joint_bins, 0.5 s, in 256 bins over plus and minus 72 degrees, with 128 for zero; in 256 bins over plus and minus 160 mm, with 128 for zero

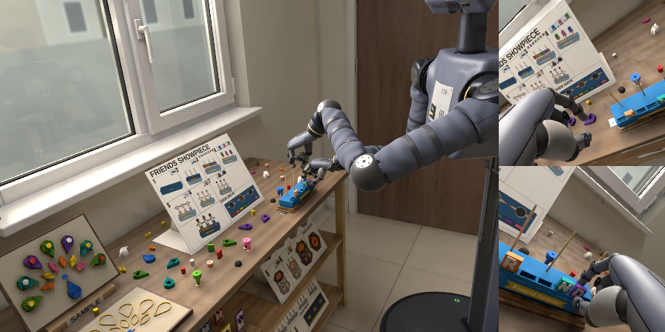R joints -3 21 -26 118 -39 -83 72, 474 -270 797, 33 -23 -91, 68 -61 40, 0, tips 16 45 122, 21 76 125, 6 36 72, -9 33 68, -20 34 62. L joints 63 5 -70 96 32 -88 56, 517 -110 937, 0 0 -100, -93 38 0, 0, tips 16 -45 122, 21 -77 126, 5 -36 72, -9 -33 68, -19 -33 63. Torso joints 685. Base. Camera 577 1147 1443, 9 -93 -36, -99 -5 -10

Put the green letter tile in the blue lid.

127 130 128 144 133 123 116 0 128 128 128 128 128 128 128 128 128 128 128 128 128 128 128 128 128 128 128 128 128 128 0 128 128 128 128 128 128 128 128 128 128 128 128 128 128 128 128 128 128 128
